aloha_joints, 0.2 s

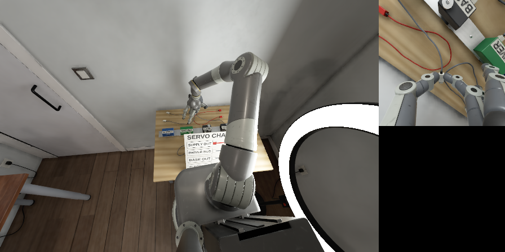R joints 27 62 35 91 -61 50 -108, 653 -23 79, 0 0 -100, -57 82 0, 7, tips 0 -17 176, 30 99 175, 0 13 178, -30 94 176. Torso joints 886. Base. Camera 9 144 941, 52 -10 -85, -19 -98 0
[0.471, 1.078, 0.608, 1.587, -1.058, 0.870, -1.882, 0.05, 0.000, -0.017, 0.176, 0.030, 0.099, 0.175, 0.000, 0.013, 0.178, -0.030, 0.094, 0.176, 0.886, 0.000, 0.000, 0.000]

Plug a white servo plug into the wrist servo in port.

[0.539, 0.983, 0.634, 1.718, -1.052, 0.847, -1.786, 0.00, 0.000, 0.002, 0.167, 0.030, 0.099, 0.175, 0.000, -0.016, 0.163, -0.030, 0.094, 0.176, 0.884, 0.000, 0.000, 0.000]
